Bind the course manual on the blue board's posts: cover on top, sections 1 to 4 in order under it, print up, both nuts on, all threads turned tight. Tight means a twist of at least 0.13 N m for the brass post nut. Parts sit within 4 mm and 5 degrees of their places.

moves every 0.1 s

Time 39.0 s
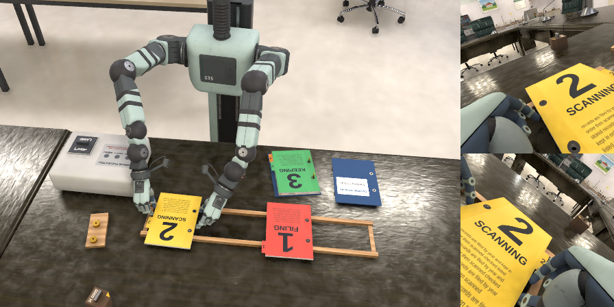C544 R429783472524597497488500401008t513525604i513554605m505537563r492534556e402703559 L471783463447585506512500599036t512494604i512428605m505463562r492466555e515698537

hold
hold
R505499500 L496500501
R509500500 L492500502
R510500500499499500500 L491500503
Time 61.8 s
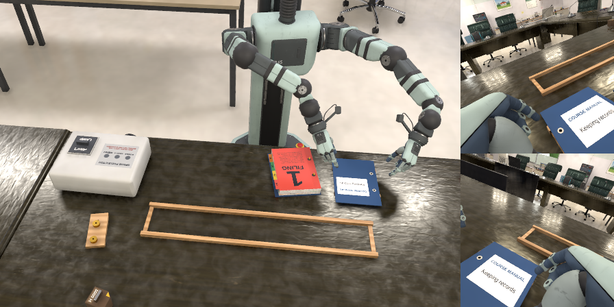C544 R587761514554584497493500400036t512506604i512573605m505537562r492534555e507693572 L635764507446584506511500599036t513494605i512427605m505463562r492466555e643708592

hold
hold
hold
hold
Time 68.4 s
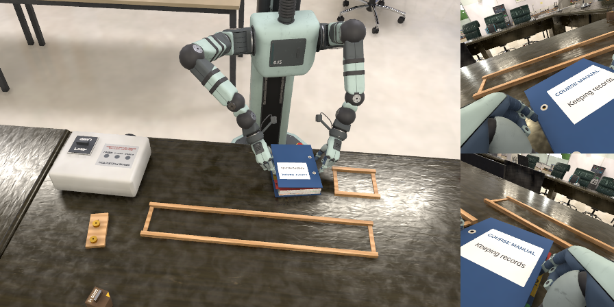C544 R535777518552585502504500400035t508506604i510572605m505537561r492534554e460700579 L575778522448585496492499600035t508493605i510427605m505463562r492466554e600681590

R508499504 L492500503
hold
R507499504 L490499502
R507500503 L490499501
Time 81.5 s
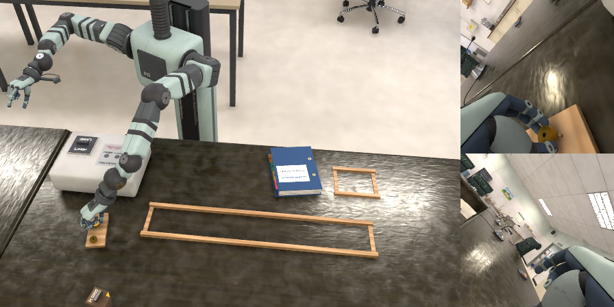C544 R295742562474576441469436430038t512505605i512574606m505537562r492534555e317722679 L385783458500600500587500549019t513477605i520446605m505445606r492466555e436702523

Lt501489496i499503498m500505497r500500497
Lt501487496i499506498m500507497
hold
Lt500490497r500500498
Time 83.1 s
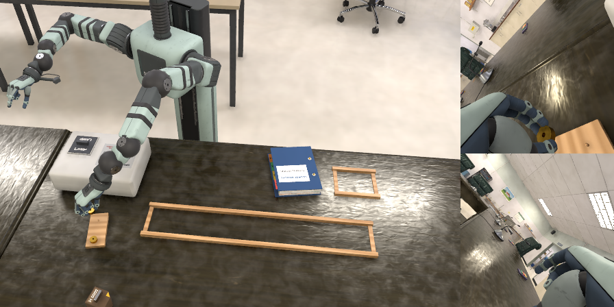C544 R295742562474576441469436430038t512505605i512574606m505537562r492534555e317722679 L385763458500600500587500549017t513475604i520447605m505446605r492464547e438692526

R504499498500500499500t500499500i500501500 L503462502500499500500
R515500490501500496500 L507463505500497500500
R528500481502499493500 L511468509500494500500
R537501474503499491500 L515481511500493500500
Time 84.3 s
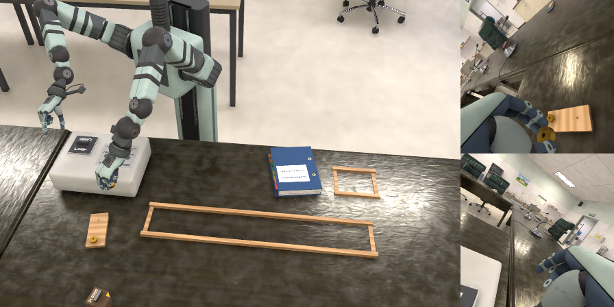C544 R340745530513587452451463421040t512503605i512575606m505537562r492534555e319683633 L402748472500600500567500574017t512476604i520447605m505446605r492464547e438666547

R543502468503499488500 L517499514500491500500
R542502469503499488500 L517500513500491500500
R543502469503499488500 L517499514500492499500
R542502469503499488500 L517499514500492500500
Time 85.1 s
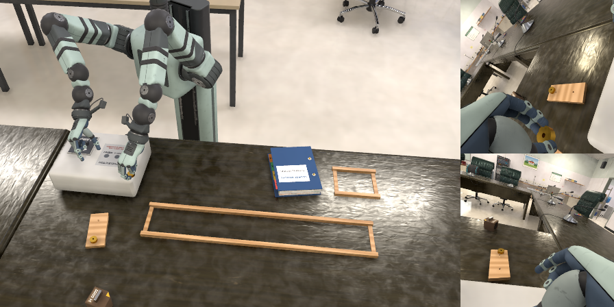C544 R378748503545581463446491416040t512503605i512575606m505537562r492534555e337682599 L416748483500600500545500589017t512476604i520447605m505446605r492464547e439659560

R538502472503499489500 L515499513500492500500e505494510
R530501478502499492500 L512499510500494500500e507494505
R521501485501499494500 L508499507500496500500e507496502
R511500493 L504499505
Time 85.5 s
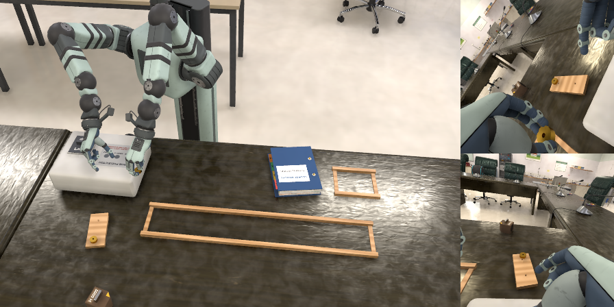C544 R390749495554577466447500415040t512503605i512575606m505537562r492534555e345686590 L420748487500600500538500593017t512476604i520447605m505446605r492464547e441656564

hold
hold
hold
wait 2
R499499501
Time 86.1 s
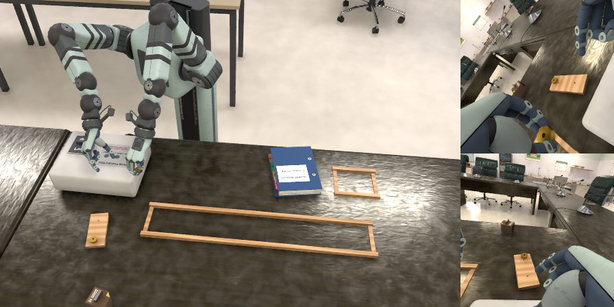C544 R390749495554577466447500415040t512503605i512575606m505537562r492534555e345686589 L420748487500600500538500593017t512476604i520447605m505446605r492464547e442656564

R499499502 L499499502
hold
hold
hold
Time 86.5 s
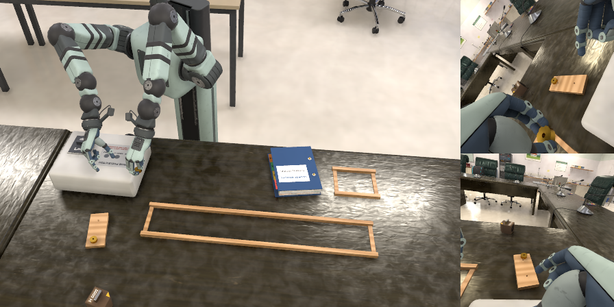C544 R390749495554577466447500415040t512503605i512575606m505537562r492534555e345686589 L420748488500600500538500593017t512476604i520447605m505446605r492464547e441656564

B499502503
B494507512
B488514525
B481522538
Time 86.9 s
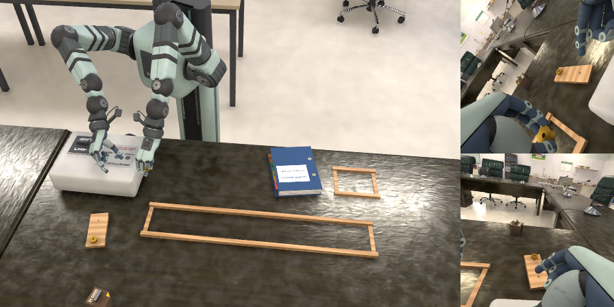C544 R401749493556576469451500413040t512503605i512575606m505537562r492534555e350686587 L431748488501600500533500594017t512476604i520447605m505446605r492464547e448656565

B475529549
B470534560
B466538568
B463540573
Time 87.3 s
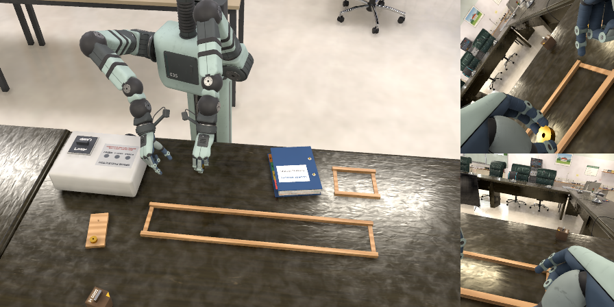C544 R447749493561577480468500405040t512503605i512575606m505537562r492534555e377686576 L478748493500600500516500599017t512476604i520447605m505446605r492464547e476656571

B461542576
B461542577
B462542576
B465539571
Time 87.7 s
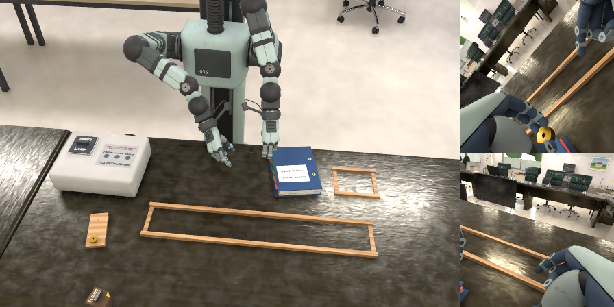C544 R502748504564577494490500400040t512503605i512575606m505537562r492534555e414686569 L532748510500600500493500600017t512476604i520447605m505446605r492464547e512656587

B468535564
B472531555
B478525545
B484518533
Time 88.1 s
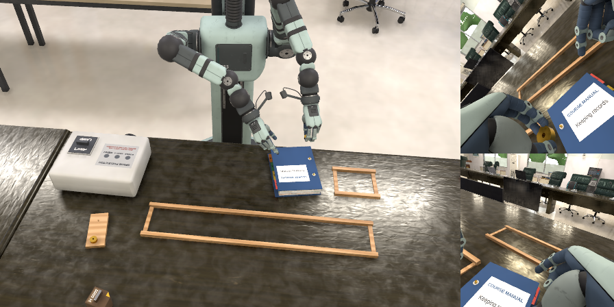C544 R537748519564577503506500400040t512503605i512575606m505537562r492534555e443686569 L565748530500600500478500597017t512476604i520447605m505446605r492464547e536656603

B491511520
R497500499
hold
hold
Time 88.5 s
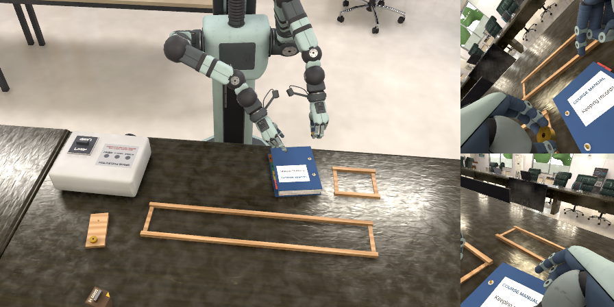C544 R540749520564577505508500400040t512503605i512575606m505537562r492534555e448687570 L569749532500600500475500597017t512476604i520447605m505446605r492464547e541656607

hold
hold
hold
hold
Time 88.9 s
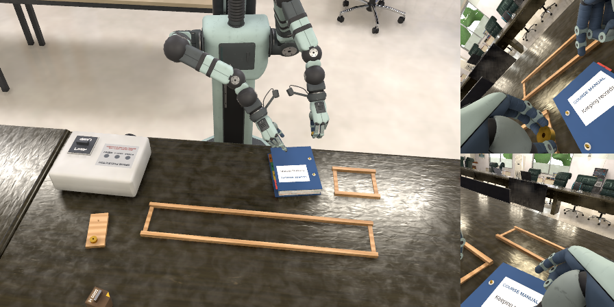C544 R541748520564577505508500400040t512503605i512575606m505537562r492534555e448686570 L569748532500600500475500597017t512476604i520447605m505446605r492464547e541656607

hold
R499508501 L499507501
R499517501 L499516501
R499527500 L499526500
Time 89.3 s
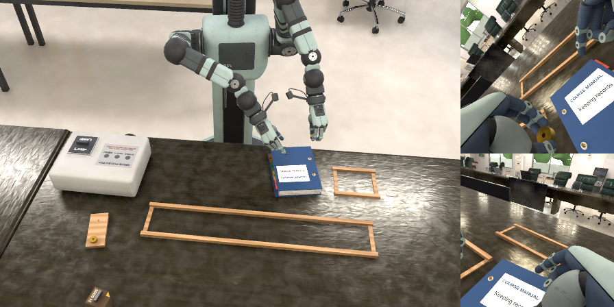C544 R541753520564577505508500400040t512503605i512575606m505537562r492534555e449688569 L569753532500600500475500597017t512476604i520447605m505446605r492464547e541657605

R499534500 L499532499
R499538500 L499535500
R499536500500501499500 L499533500
R499527500 L499526501
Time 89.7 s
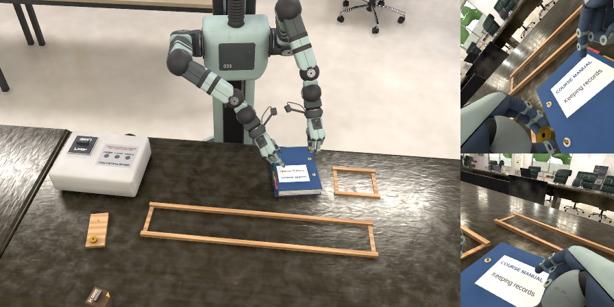C544 R540769520564577505507500400040t512503605i512575606m505537562r492534555e451697565 L569768532500600500475500597017t512476604i520447605m505446605r492464547e543663595

R499518501 L499517501
R499509501 L500508501
L500502501
R500499501
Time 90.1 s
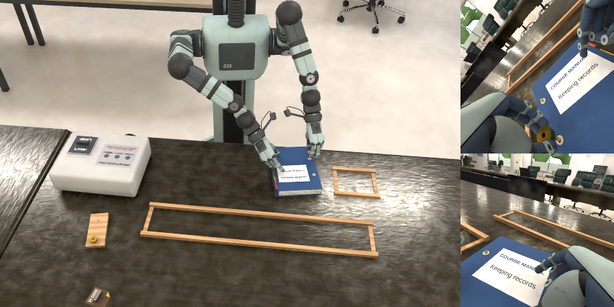C544 R540773520564576504507500400040t512503605i512575606m505537562r492534555e451700564 L569771532500600500475500597017t512476604i520447605m505446605r492464547e543666592

L499499501500501500500
hold
hold
R499506501 L499501501
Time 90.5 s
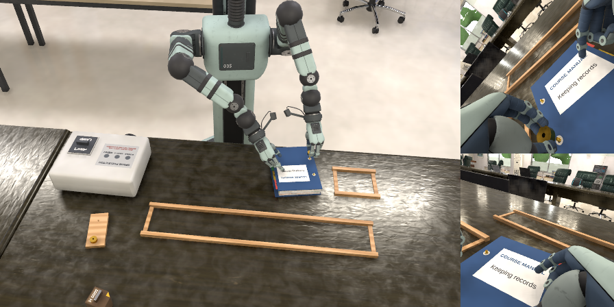C544 R541773520564576504507500400040t512503605i512575606m505537562r492534555e451700564 L569771532500600500476500597017t512476604i520447605m505446605r492464547e543666592

R499512501 L498503502
R499513501 L497505502
R499510501 L498505501e504503496
R499508501 L499505501e509502496
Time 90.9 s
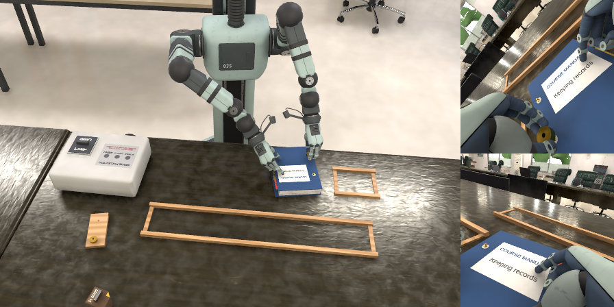C544 R540777519565576504507500400040t514503605i513575606m505537562r492534555e452703564 L568773532500600500476500597017t512476604i520447605m505446605r492464547e544667591

R499510501t499504500i500497500 L500504501e509502497
Rt499511500i500490500m500500498r500500498 Le505502498
R500510502t499517499i500484499m500500497
R500509502501500502500t498515499i499486499r500500497 Lt501492498i499505499m501504499
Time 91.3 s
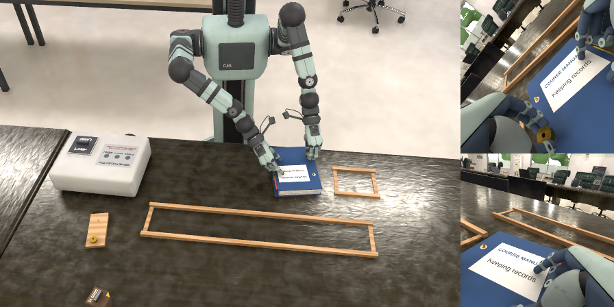C544 R540777519565576503506499400031t516511605i514571606m505537560r492534553e452704563 L568774532500600500476500597017t512476604i519447605m505446605r492464547e546667590

Rt497508500i499491500m500500497
Rt497499500i499496500r500500498
Rt497494500i499499500m500500497r500500498
Rt496493500i498500500 L501500500
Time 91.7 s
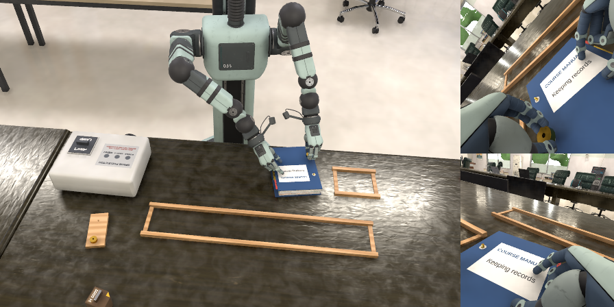C544 R540777519565576503506498400027t517514604i515571606m505537557r492534551e452704564 L568774532500600500476500597017t513476604i519447605m506445605r492464547e546667590

Rt496492500i498501500m500500499r500501499 L502501499
Rt496492500i498502500m500500501r500501500 L502502499
Rm500500502r500500501 L502503499
R500509504t496493500i498502500m500500503r500500502 L501503499
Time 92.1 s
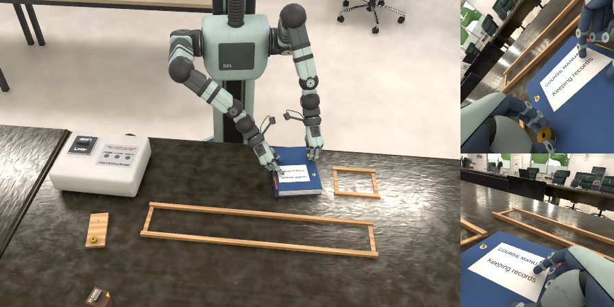C544 R540777519565576503506499400031t516511604i514572606m505537558r492534551e452704564 L569775532500600500476500597017t513476604i519447605m506445605r492464547e547668589

Rr500500502 L500502500
Rm500500502r500500502 L500502500
Ri498502500 L500502500
Rt496494500m500500501r500500501
Rm500500501r500500501
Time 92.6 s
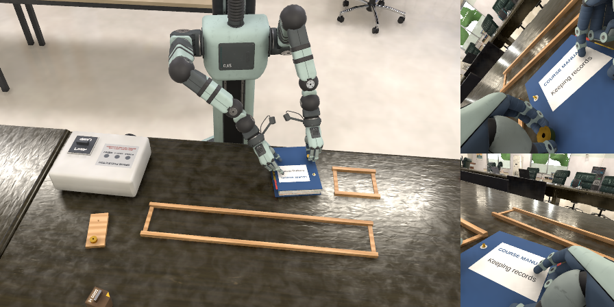C544 R540777519565576503506499400033t516509605i514572606m505537560r492534554e452704564 L569776531500600500476500597017t513476604i519447605m506445605r492464547e547668589

hold
hold
L500500501500506500500
L500500501500518500500
L500501501501531500500
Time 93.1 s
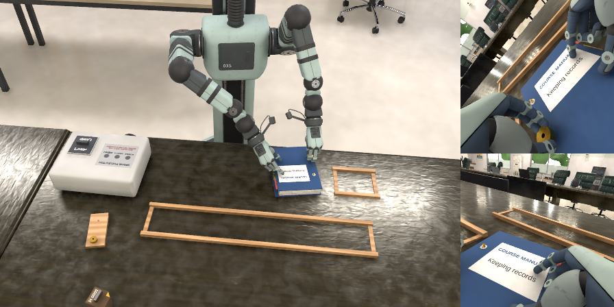C544 R540777519565576503506499400033t516508605i514572606m505537561r492534554e452704564 L569776532500600500494500600016t513475604i519447605m506445605r492464547e551668589

L501501501501542500500
Rm500500501 L501500500500549500500
L501500500500552500500t500490497i500505498m499506498
L500500500500552500500t500487497m499506498
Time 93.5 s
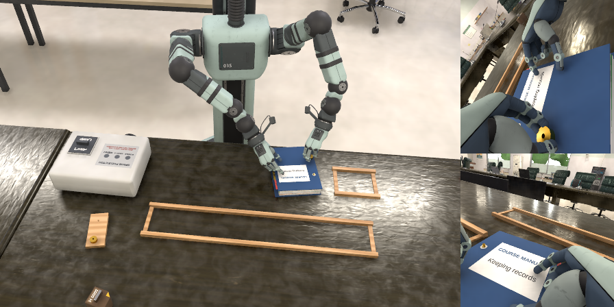C544 R540777519565576503506499400034t516508605i514572606m505537561r492534554e452704564 L569776532500600500560500580016t514476604i519448605m505446605r492464547e568673587

L500500500500551500500t500487496
L500500500500551500500
L500501499500552500500
L499501499500552500500
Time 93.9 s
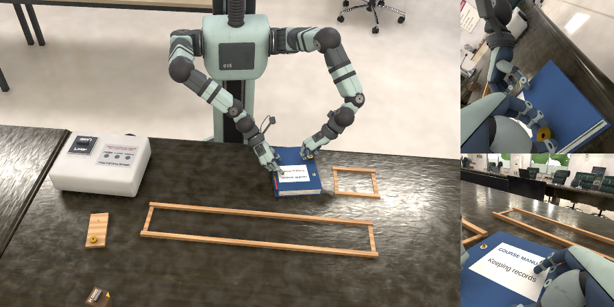C544 R540777519565576503506499400034t516508605i514572606m505537562r492534554e452704564 L569776532500600500599500516015t514475604i520448604m505447605r492464547e578685581

L498501500500552500500
L498501500501551500500
L498501499500551499500t498487496
L499500499500550499500
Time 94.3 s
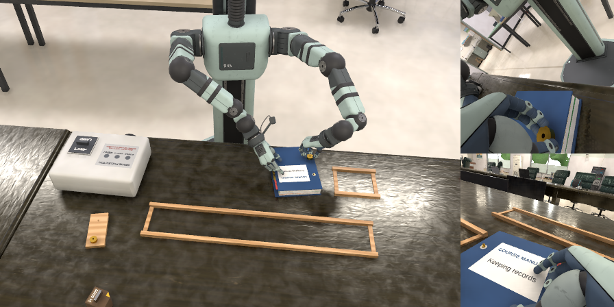C544 R540777519565576503506499400034t516508605i514572606m505537562r492534554e452704564 L569776532500600499582499443015t515475604i520448604m505447605r492464547e584706576

L499500499500550499500
L498500500501551500500
L497500500501551500500t497489497m500506498
L497501500501551499500
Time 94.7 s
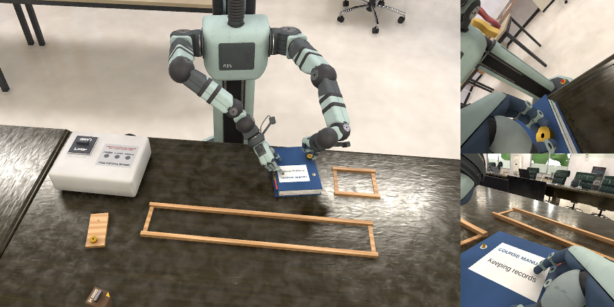C544 R540777519565576503506499400034t516508605i514572606m505537562r492534554e452704564 L570776531500600500522500403015t513475604i520448604m505446605r492464547e578716572

L496501500500551499500
L496500500500552499500
L496500500500547499500t499494498i500502499m500503499
L497500500501532499500t501500500i500499500m499500500
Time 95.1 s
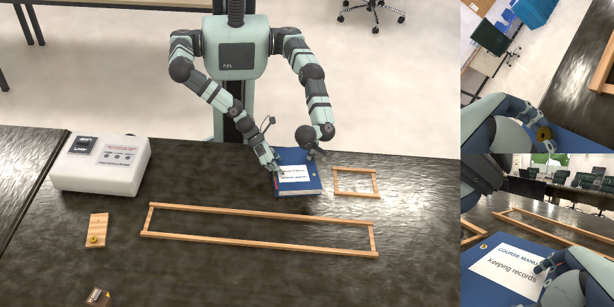C544 R540777519565576503506499400034t516508605i514572606m505537562r492534554e452704564 L570776531500600499454500411016t513475604i520447604m505446605r492464547e566713569

L497500501501514500500t500501500m500499500
hold
L498500501500500500500t499501500i500499500m500499500
Lt499502500m500498500
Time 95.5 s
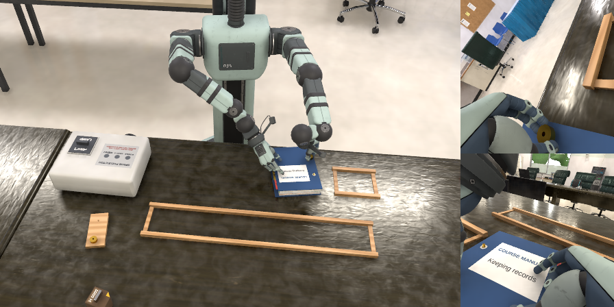C544 R540777519565576503506499400034t516508605i514572606m505537562r492534554e452704564 L569776531500600500448500414020t514477604i520445605m505444605r492464547e564713569

Lt499506500i500495500m500494500r500500501
Lt499507500i499491500m500493500r500501504
Li499491500r500501504
Li500496500r500501505
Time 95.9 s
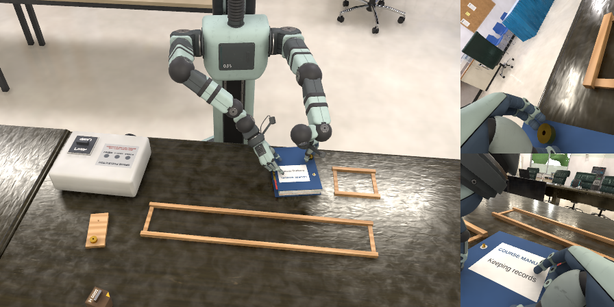C544 R540777519565576503506499400034t516508605i514572606m505537562r492534554e452704564 L569776531500600500449500414034t513484604i520436605m505437605r492465551e564713569

Lr500501504
L500500501r500501504e495496500
L500500502500501500500e489491500
L499499502500494500500e488486501
